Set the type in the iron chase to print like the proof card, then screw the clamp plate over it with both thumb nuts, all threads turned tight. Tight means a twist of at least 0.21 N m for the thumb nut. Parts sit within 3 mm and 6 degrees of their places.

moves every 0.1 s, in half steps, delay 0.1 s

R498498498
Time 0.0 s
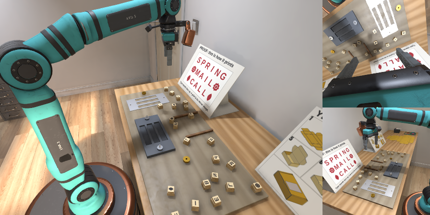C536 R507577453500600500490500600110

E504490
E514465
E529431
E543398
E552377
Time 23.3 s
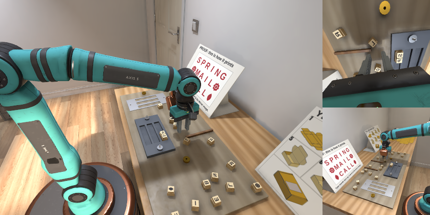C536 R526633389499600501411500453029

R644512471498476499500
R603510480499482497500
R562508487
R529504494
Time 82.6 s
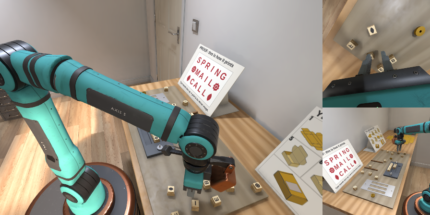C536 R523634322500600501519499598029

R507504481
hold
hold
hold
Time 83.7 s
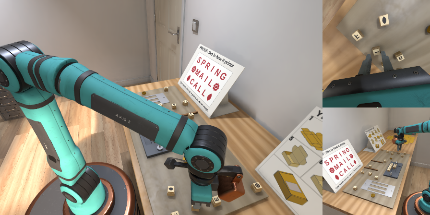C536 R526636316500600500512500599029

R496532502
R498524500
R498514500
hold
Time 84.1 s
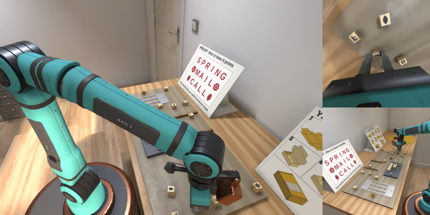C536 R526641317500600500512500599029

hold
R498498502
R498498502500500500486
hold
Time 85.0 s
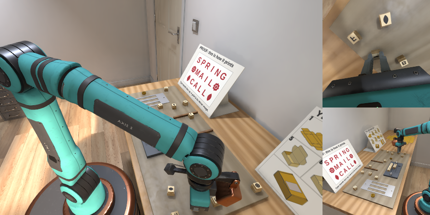C536 R525642317500600500512500599019

hold
R498484502
R498470502
R496446504
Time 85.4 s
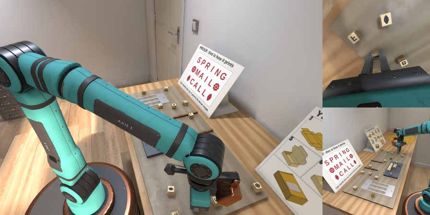C536 R526642317500600500511500599019

R495430509500496500500
R489428525500484500500
R479438549500468500500
R463460580500446500500
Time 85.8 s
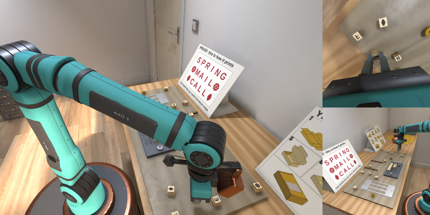C536 R525632318500600500507500600019

R449476609500426500500
R435490637500408500500
R427496656500396500500
R422498666502388500500
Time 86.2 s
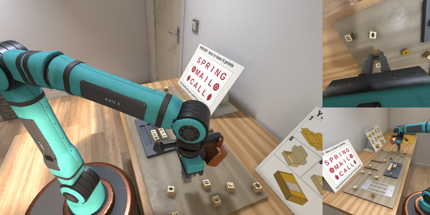C536 R518629334500600499470501595019

R421498673502384501500
R420498673502382501500
R419500674503380500500
R420500673503380500500
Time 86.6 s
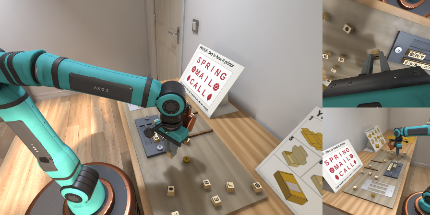C536 R506628360500600499421501561019

R420502673504382502500
R423506664503388503500
R429510650503398503500
R440516624502414502500
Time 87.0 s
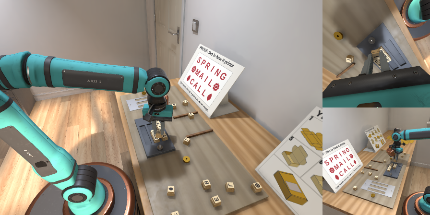C536 R495629386500600499400500505019

R452518597502434500500
R469518565502456500500
R481514539502474500500
hold
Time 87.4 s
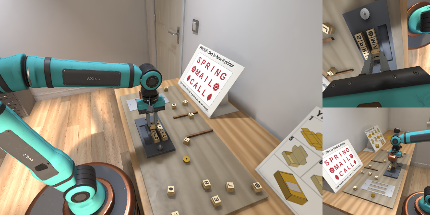C536 R488632400500600499404500470019

hold
hold
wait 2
R498506499
R498514499
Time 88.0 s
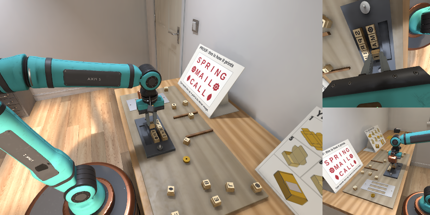C536 R487633402500600500406500467019

R498524499
R498530499
R498530499
R498528499
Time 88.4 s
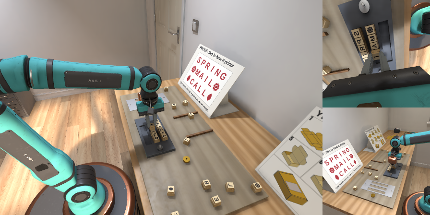C536 R487636402500600500406500467019

R499522497
R499518497
hold
R499506497
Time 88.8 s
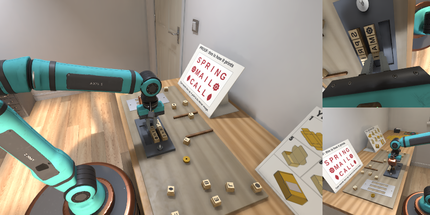C536 R487640402500600500406500467019

hold
hold
R498500499500500500514
R498500499500500500507
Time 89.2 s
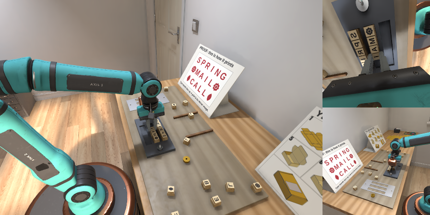C536 R488641401500600500406500467019

hold
hold
R498496499
R498488499
R500478500
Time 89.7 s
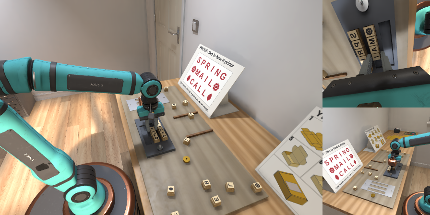C536 R487641401500600500406500467026

R510462495500508500500
R527452488500518500503
R565454471500544500500
R604466455500570500500
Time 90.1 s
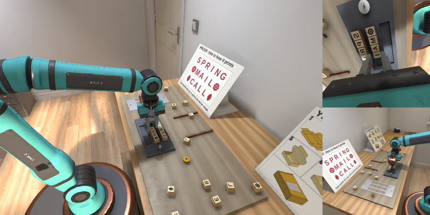C536 R489637401500600500405500470029

R636484439500592500500
R653498432500604500500
R653508430498602500500
R642512436498594498500
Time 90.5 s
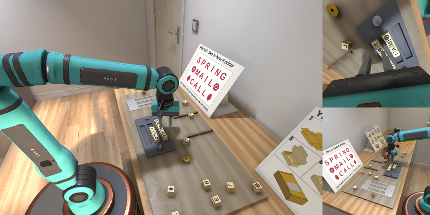C536 R506633393499600501400499510029

R606510452498570499500
R567508468499546498500
R532504484499524498500
R512502493
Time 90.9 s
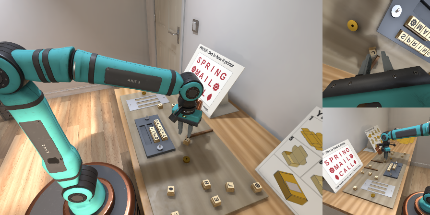C536 R525635385499600500413499550029

hold
hold
hold
R497506499
R497516499500502500500
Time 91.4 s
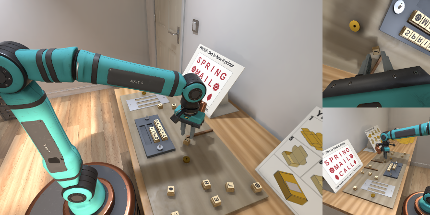C536 R526635384500600500416500554029

R497526499
R497534499
R497532499
R497526499
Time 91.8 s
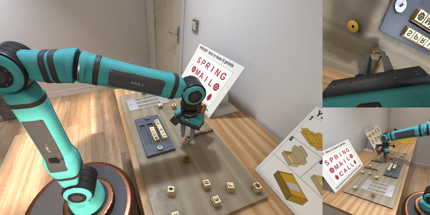C536 R526638384500600500416500554029

hold
R498506501
hold
R498500501500500500486
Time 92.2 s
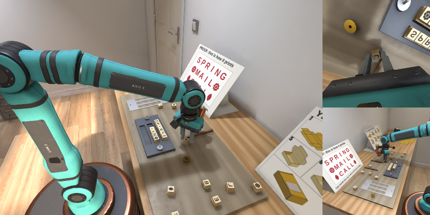C536 R526642384500600500416500555029

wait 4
R499498498500500500494
hold
hold
R497486499
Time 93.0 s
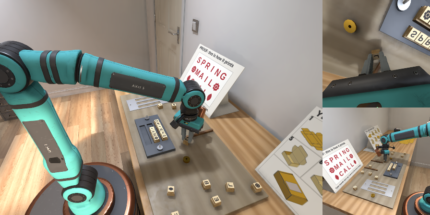C536 R526642384500600500416500554019

R497470499
R494446502500498500500
R485430507500492500500
R459430522500476500500
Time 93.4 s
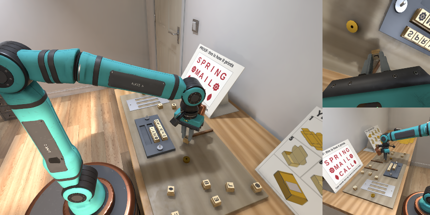C536 R526638384500600500416500554019

R429440538500456500500
R396460556500434500500
R372480570502418499500
R357496577502410499500
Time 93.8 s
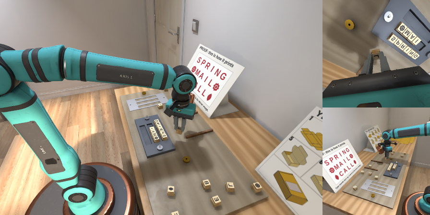C536 R516629390500600499406500534019

R352508579502406501500
R360516574500412502500
R379520565500422502500
R412518547502444502500
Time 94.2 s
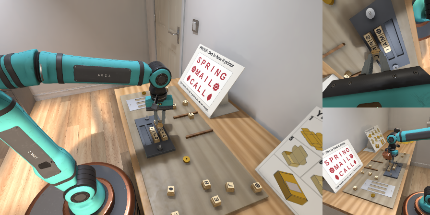C536 R495630402500600499401500487019

R444514530502464502500
hold
R487504507
hold
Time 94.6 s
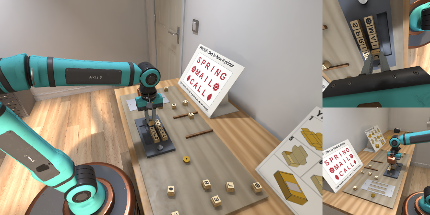C536 R486632407500600500405500467019

hold
hold
R498506499
R498512499
R498524499
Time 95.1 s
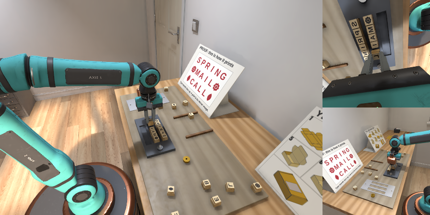C536 R486633407499600500406499467019

R498530499
R498530499
R498528499501500498500
R499522497
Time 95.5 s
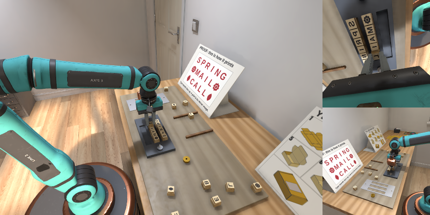C536 R486638407499600500406499467019

R499516497
R499510497
hold
R498502499
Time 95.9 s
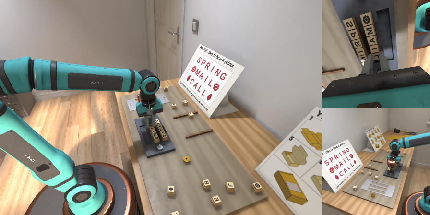C536 R486640407500600500406500467019

R498500499
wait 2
R498500499500500500515
R498500499500500500507
hold
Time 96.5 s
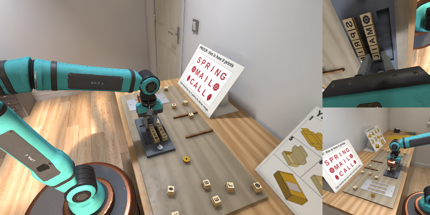C536 R486641407500600500406500467030

hold
R498492499
R498484499
R501470498
R504456495
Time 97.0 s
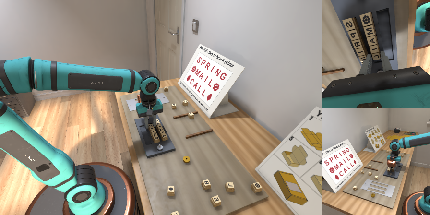C536 R486640407500600500406500467026

R515452486500500500503
R531460473500502500500
R554472455
R577486438500504500500
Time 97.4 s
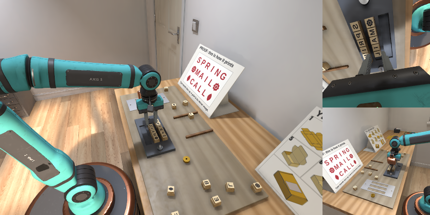C536 R488634405500600500406500467029

R600492418500504500500
R620496401498506499500
R635498387498506499500
R645498379498506499500
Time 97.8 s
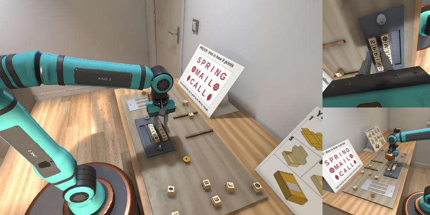C536 R501632395500600501405500469029

R651500376498506499500
R652500373498506499500
R653500373498506499500
R654500374498506499500
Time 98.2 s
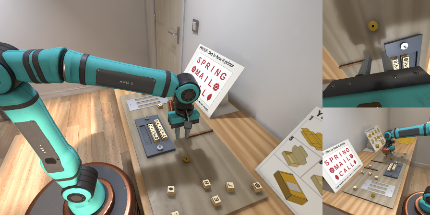C536 R523632377499600501404500472029

R652500373498506499500
R654500372499506498500
R651500375497506497500
R649500377497506497500
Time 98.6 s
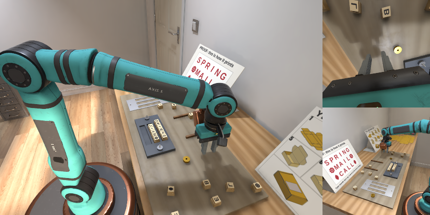C536 R546632358499600501403499475029

R640502387498506500500
R623506398498506500500
R602508415
R580510434
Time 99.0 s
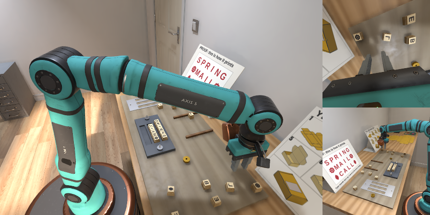C536 R568633340499600501402499478029

R557510455498502498500
R535510473
R517506487
hold
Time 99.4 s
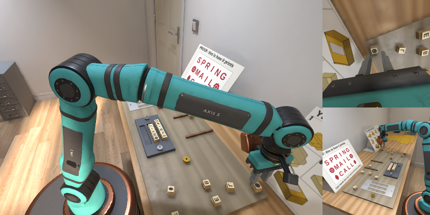C536 R579635331499600501402499479029

hold
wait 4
R497496504
hold
hold
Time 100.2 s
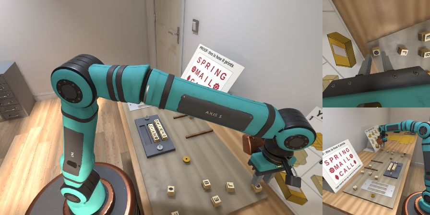C536 R580635331500600500402500479029

R497506504
R497516504
R497528504
R498532502
